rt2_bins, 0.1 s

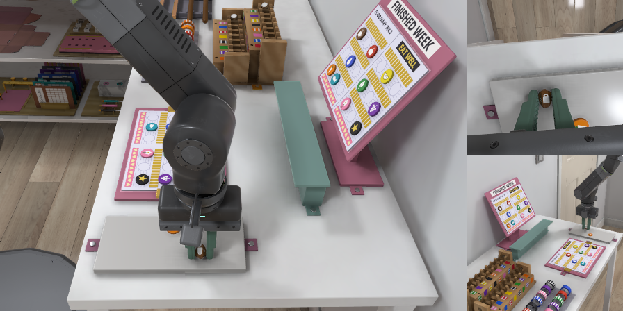R 529 -237 24, 0 0 -100, -99 15 0, 17. Camera 482 -629 564, 17 73 -66, 98 -18 5

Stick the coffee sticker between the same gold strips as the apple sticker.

0 126 128 128 128 127 128 217
